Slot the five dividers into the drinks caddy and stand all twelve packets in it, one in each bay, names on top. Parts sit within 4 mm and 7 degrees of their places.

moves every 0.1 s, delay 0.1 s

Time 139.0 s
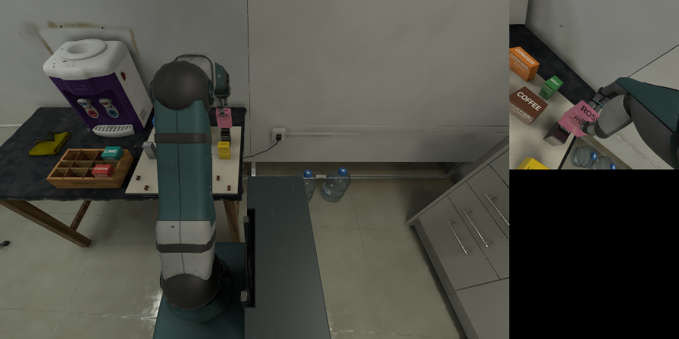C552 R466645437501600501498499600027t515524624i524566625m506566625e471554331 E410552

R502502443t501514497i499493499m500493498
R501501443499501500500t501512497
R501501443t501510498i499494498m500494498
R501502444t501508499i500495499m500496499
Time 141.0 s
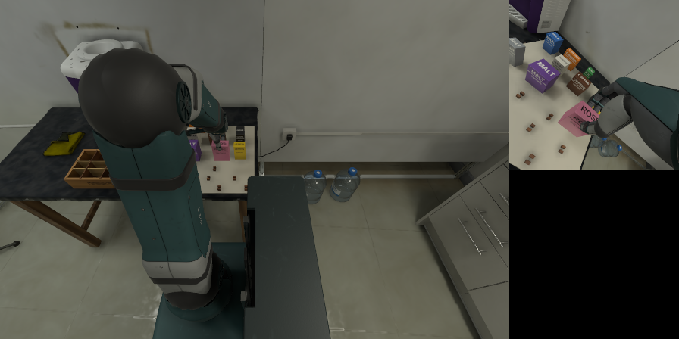C552 R468646393501600500499500600028t515523625i524566625m506566626e471535298 E410552

Ri500498500 B563500500
Rt501507499m500497499 B567500500
Rt501511498i499496499m500496499 B570500500
Rt501514497i499494498m500494498 B571500500
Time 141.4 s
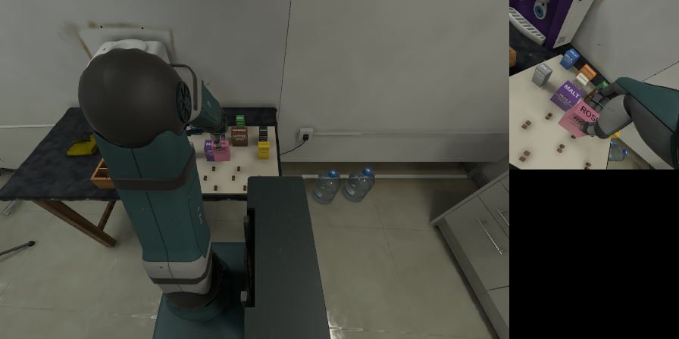C552 R468646393501600500499500600028t515523624i524566626m506566626e471535298 E410552

Rt501511498m500495498 B572500500
Rt501509498i499495499 B572500500
Ri499496499 B570500500
Rt501508499m499496499 B566500499
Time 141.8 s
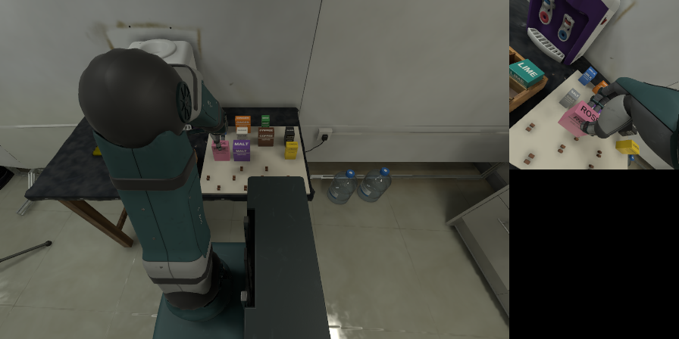C552 R468646393501600500499500600027t515524624i524566625m507565625e471535298 E410552

B561500499
Rt500508499 B557500500
Rt500507499m500497499 B551500500
Rt500506499i500497500m500498499 B544500500
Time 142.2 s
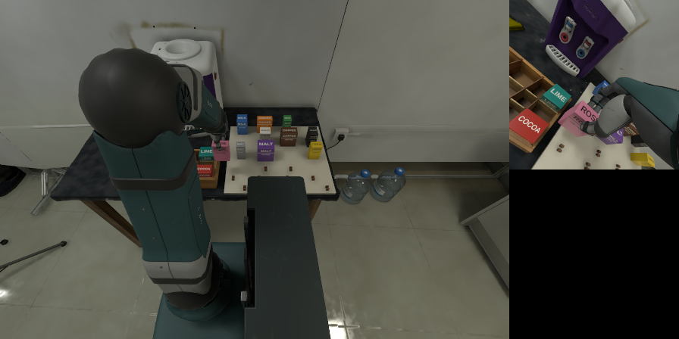C552 R468646393501600500499500600028t515523625i524565625m506565626e472535298 E410552

Rt500504499i500498500 B536500500
B528500500
Rt500503499m500498499 B520500500
Ri500498499 B511500500
